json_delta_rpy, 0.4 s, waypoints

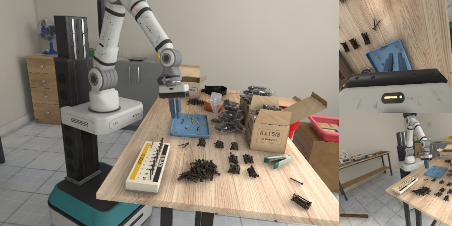R 512 -55 76, 20 -9 -97, -97 -13 -19, 12. Base. Camera 969 -876 412, -48 81 -33, 85 52 4

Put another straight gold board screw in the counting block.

{"arm": {"position": {"x": -10.5, "y": 149.9, "z": -13.9}, "rotation": {"roll": -25.0, "pitch": 0.7, "yaw": 14.1}}, "base": {"forward": -0.2, "left": 0.0, "turn_left": 0.0}}
